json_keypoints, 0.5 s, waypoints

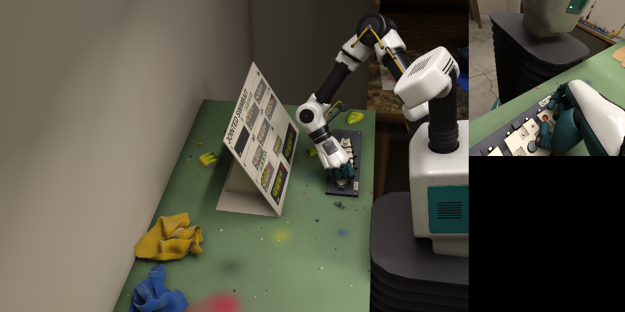R 268 -240 24, -34 -12 -93, -49 87 6, 12, tips 17 27 106, 18 64 108, 6 44 71, -10 41 63, -21 39 58. Base. Camera 254 1165 1226, 20 -75 -63, -98 -21 -5
{"arm": {"points": [308.5, -225.4, 136.2, 275.9, -253.8, 23.1, 260.2, -225.5, 25.2], "thumb": [17.2, 26.6, 106.2], "index": [17.6, 64.3, 107.5], "middle": [6.2, 44.0, 70.5], "ring": [-9.8, 40.8, 63.5], "little": [-21.0, 38.7, 58.0]}, "base": [0.0, 0.0, 0.000]}

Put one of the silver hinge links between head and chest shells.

{"arm": {"points": [325.2, -215.2, 177.3, 291.6, -241.6, 64.3, 278.0, -217.2, 66.2], "thumb": [17.0, 30.2, 106.4], "index": [17.7, 63.0, 107.4], "middle": [6.2, 43.1, 73.7], "ring": [-9.8, 39.8, 65.9], "little": [-21.5, 39.2, 58.6]}}
